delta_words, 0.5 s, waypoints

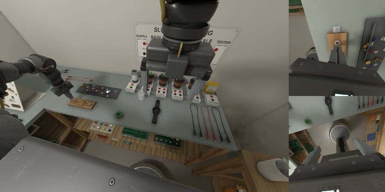R 63 187 181, 0 100 0, 97 0 -25, 110. L -556 550 474, 0 100 0, 48 0 88, 4. Base. Camera 618, 0 75 66, 100 0 0

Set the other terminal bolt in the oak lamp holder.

R right 0 L left 3 down 11 away 2 tipright 1 close 4 B500500500
